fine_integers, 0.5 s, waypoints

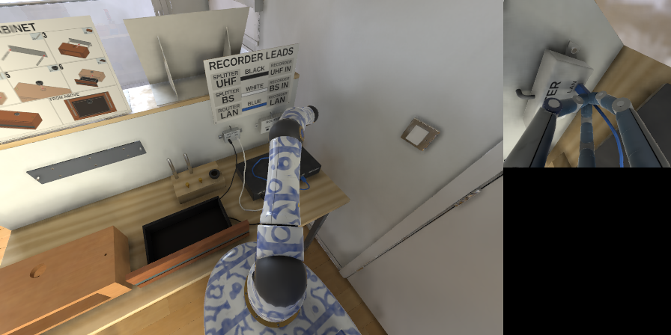R 624 -493 927, 68 -8 -73, -72 10 -69, 0, tips 0 -5 144, 7 4 145, -8 4 145. Base. Camera 6 107 1568, 55 -37 -75, -55 -83 0
62379,-49263,92699,-16735,19018,-7484,0,0,-465,14441,664,403,14541,-785,366,14528,0,0,0

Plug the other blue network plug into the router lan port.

62279,-49306,92815,-16738,19023,-7494,3712,0,-2631,14682,2317,1328,14629,-2350,1338,14669,-6,0,-4
